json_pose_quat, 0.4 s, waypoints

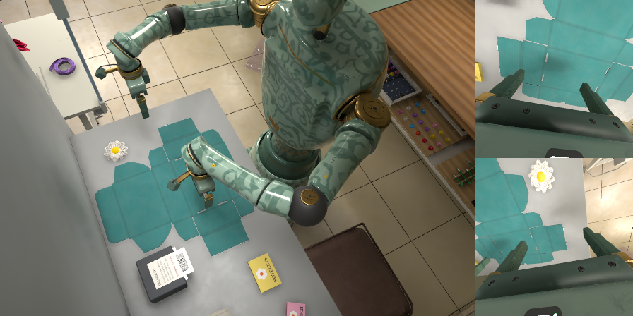R 548 -227 191, 2 11 -99, -11 -99 -12, 110. L 511 111 138, 0 1 -100, -11 -99 -1, 110. Base. Camera 688 478 1117, -30 -36 -88, -85 51 8
{"right": {"position": [0.548, -0.227, 0.191], "rotation": [0.058, -0.997, 0.056, -0.005], "gripper": 0.110}, "left": {"position": [0.511, 0.111, 0.138], "rotation": [0.004, -0.999, 0.053, -0.002], "gripper": 0.110}, "base": [0.000, 0.000, 0.000]}

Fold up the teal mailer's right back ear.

{"right": {"position": [0.548, -0.219, 0.177], "rotation": [0.059, -0.997, 0.052, -0.004], "gripper": 0.070}, "left": {"position": [0.521, 0.110, 0.125], "gripper": 0.070}}
